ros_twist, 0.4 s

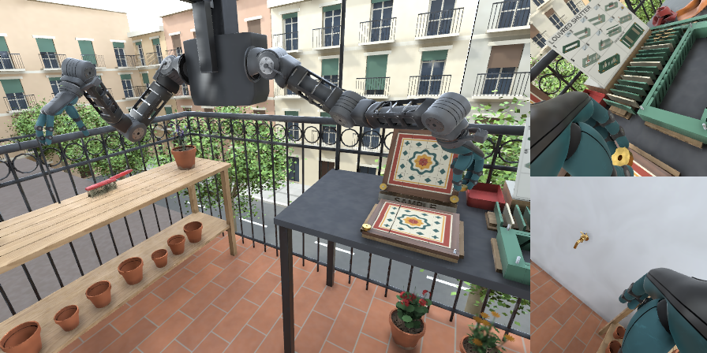R 557 -243 375, 0 0 -100, 100 0 0, 96, tips 15 -12 123, 21 106 124, 4 106 125, -13 107 122. L 199 865 226, 0 -1 -100, 79 -61 0, 19, tips 16 -30 124, 24 -64 125, 6 -64 125, -10 -42 56. Base. Camera 1009 719 533, -82 -45 -36, -46 89 -6

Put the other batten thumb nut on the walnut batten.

right_twist: {linear: {x: 0.000, y: 0.000, z: 0.000}, angular: {x: 0.00, y: 0.00, z: 0.00}}
right_gripper: {position: 0.096}
right_thumb: {thumb_x: 0.000, thumb_y: 0.000, thumb_z: 0.000}
right_index: {index_x: 0.000, index_y: 0.000, index_z: 0.000}
right_middle: {middle_x: 0.000, middle_y: 0.000, middle_z: 0.000}
right_ring: {ring_x: 0.000, ring_y: 0.000, ring_z: 0.000}
left_twist: {linear: {x: 0.004, y: 0.018, z: 0.005}, angular: {x: 0.02, y: -0.01, z: 0.01}}
left_gripper: {position: 0.004}
left_thumb: {thumb_x: 0.000, thumb_y: 0.000, thumb_z: 0.000}
left_index: {index_x: 0.000, index_y: 0.000, index_z: 0.000}
left_middle: {middle_x: 0.000, middle_y: 0.000, middle_z: 0.000}
left_ring: {ring_x: 0.000, ring_y: 0.000, ring_z: 0.000}
cmd_vel: {linear: {x: 0.000, y: 0.000}, angular: {z: 0.000}}
